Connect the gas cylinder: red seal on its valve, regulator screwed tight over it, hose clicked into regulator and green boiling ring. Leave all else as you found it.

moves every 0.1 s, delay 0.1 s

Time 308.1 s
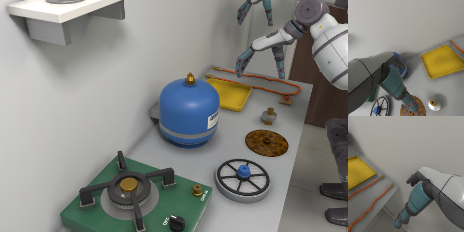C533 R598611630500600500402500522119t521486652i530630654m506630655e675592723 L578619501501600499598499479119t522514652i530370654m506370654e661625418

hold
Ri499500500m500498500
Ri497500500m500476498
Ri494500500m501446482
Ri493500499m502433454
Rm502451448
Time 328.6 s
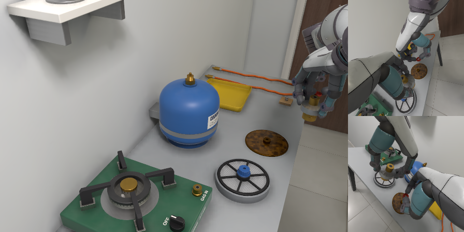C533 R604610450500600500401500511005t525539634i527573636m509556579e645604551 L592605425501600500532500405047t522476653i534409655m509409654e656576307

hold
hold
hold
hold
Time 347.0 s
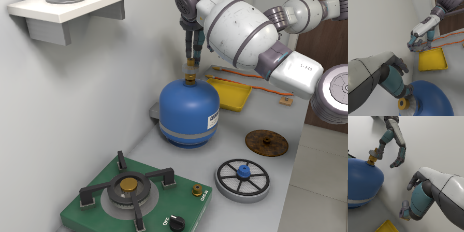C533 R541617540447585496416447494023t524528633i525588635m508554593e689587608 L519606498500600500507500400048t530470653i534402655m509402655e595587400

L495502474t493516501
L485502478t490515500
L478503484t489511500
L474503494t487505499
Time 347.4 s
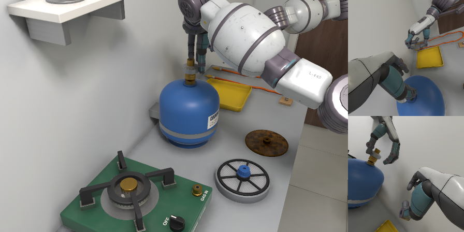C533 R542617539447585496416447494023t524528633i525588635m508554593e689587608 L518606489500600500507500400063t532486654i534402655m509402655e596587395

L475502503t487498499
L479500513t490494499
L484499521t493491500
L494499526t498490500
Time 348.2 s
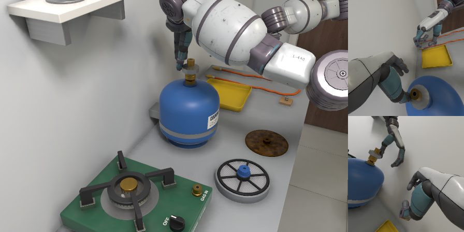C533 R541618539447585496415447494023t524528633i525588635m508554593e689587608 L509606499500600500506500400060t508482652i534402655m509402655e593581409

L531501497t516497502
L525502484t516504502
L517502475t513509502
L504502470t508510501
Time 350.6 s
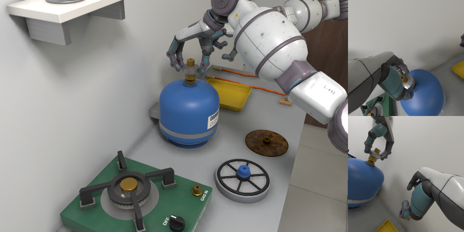C533 R541617539447585496416447494023t524528633i525588635m508554593e689587608 L514606483500600500591500459054t521480654i534406655m509405655e601595388

Lt500501500i500506500m500505500
Li499501500m500505500
Lt501489499i499506499m500504499
Lt502472494i498513497m500510496
Lt503459488i498520495m499517494
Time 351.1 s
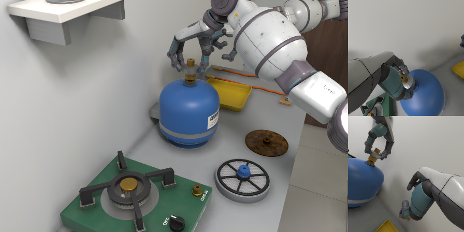C533 R541617539447585496415447494023t524528633i525588635m508554593e689587608 L514606483500600500591500459049t522479654i534409655m509409655e601595388

Lt503459488i498521495m499518494
Lt503459487i498523494m499520493
hold
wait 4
L500500500500503500500
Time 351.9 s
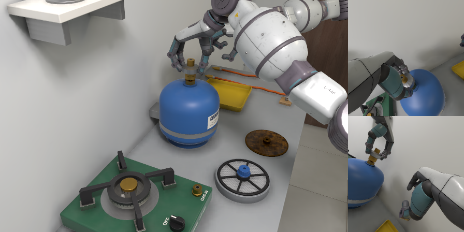C533 R541617539447585496416447494023t524528633i525588635m508554593e689587608 L514607483500600500591500459046t522476653i535409655m508410654e601595388

L500500500500509500500
L500500500500515500500
L500500500500518500500
L500500500500519500500
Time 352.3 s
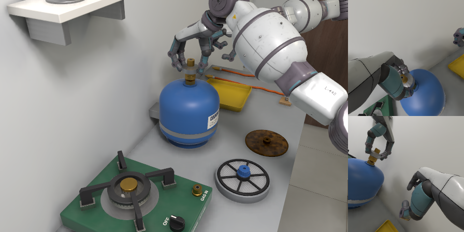C533 R541617539447585496416447494023t524528633i525588635m508554593e689587608 L514607483500600500585500448046t524476653i534409655m508410654e601595386

L500500500500519500500
L500500500500519500500
L500500500500520500500t498459487
L501500500501520500500
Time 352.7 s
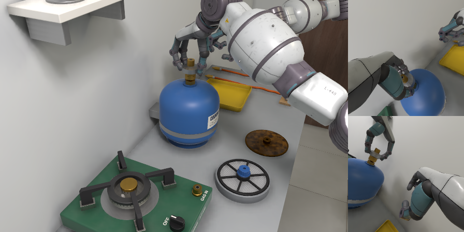C533 R541617539447585496416447494023t524528633i525588635m508554593e689587608 L514607483500600499567500426046t527476653i534409655m507411654e600592385

L501500501501520500500t495459487m501518494
L501500501500520500500
L501500501500520500500
L502500501500519500500t492459487
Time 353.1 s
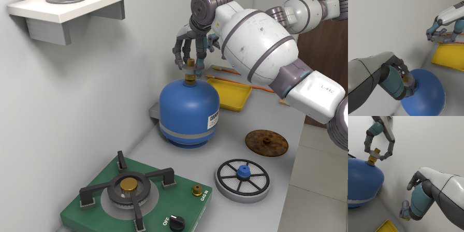C533 R541617539447585496415447494023t524528633i525588635m508554593e689587608 L514607483500600500550500413045t529476653i534409655m507411654e599591386

L502500501500516500500
L502500501500512500500
L502500501501510500500t489459487
L503500501501509500500
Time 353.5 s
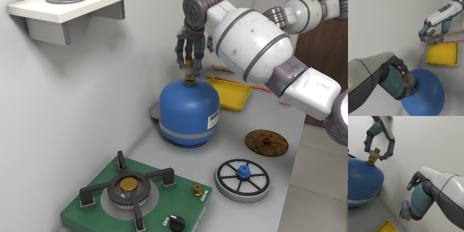C533 R541618539447585496415447494023t524528633i525588635m508554593e689587608 L514607483500600500536500407045t530476653i534409655m507412654e598589388

L503500501500509500500t486459487
L503500501500510500500
L503500501500510500500
L503500501500510500500t485459486m502516494
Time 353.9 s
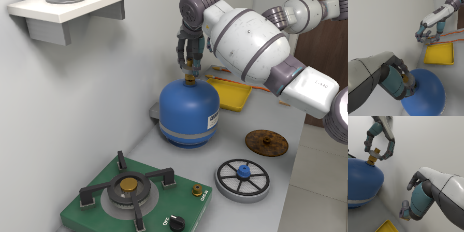C533 R541618539447585496415447494023t524528633i525588635m508554593e689587608 L513607483500600500527500404045t530476653i534408655m507412654e597588389

L503500501500511500500
L503500501500511499500t483459486
L503500501500511499500e497493504
L504500501500510500500
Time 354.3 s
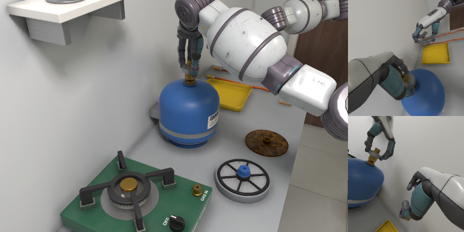C533 R541618539447585496415447494023t524528633i525588635m508554593e689587608 L513607483500600500520500402045t528476653i534408655m507413654e597587390

L504500501500511500500t483459486
L504500501500511500500
L504500501499511500500t482460486
L504500501499511500500
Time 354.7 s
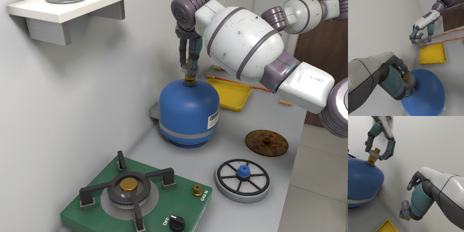C533 R541618539447585496415447494023t524528633i525588635m508554593e689587608 L513607483500600501513501401045t528476653i534408655m507413654e596586391

L501499500500499500500
hold
hold
L501499500500504500500
